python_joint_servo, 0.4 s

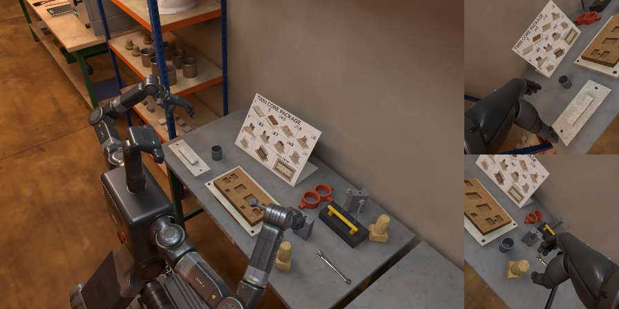R joints 97 86 -57 112 97 -86 10, 397 -393 1099, 0 -1 -100, 95 31 0, 44, tips 15 17 124, 24 76 125, 7 77 125, -10 40 66, -22 39 60. L joints 83 86 -43 113 97 -86 11, 396 388 1098, 1 0 -100, -95 31 -1, 96, tips 15 12 123, 21 -106 124, 4 -106 125, -13 -107 122, -28 -104 102. Torso joints 241. Base. Camera -183 -911 2185, 41 60 -69, 83 -56 0
right.servo_j([1.685, 1.504, -0.987, 1.960, 1.692, -1.497, 0.181])
right.gripper.move(0.044)
right.move_thumb(0.015, 0.017, 0.124)
right.move_index(0.024, 0.076, 0.125)
right.move_middle(0.007, 0.077, 0.125)
right.move_ring(-0.010, 0.040, 0.066)
right.move_little(-0.022, 0.039, 0.060)
left.servo_j([1.456, 1.499, -0.749, 1.972, 1.688, -1.504, 0.193])
left.gripper.move(0.096)
left.move_thumb(0.015, 0.012, 0.123)
left.move_index(0.021, -0.106, 0.124)
left.move_middle(0.004, -0.106, 0.125)
left.move_ring(-0.013, -0.107, 0.122)
left.move_little(-0.028, -0.104, 0.102)
torso.move(0.241)
base.move(0.000, 0.000, 0.000)

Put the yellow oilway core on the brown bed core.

right.servo_j([1.704, 1.449, -0.973, 1.918, 1.672, -1.538, 0.198])
right.gripper.move(0.037)
right.move_thumb(0.015, 0.022, 0.124)
right.move_index(0.024, 0.071, 0.125)
right.move_middle(0.007, 0.072, 0.125)
right.move_little(-0.021, 0.039, 0.059)
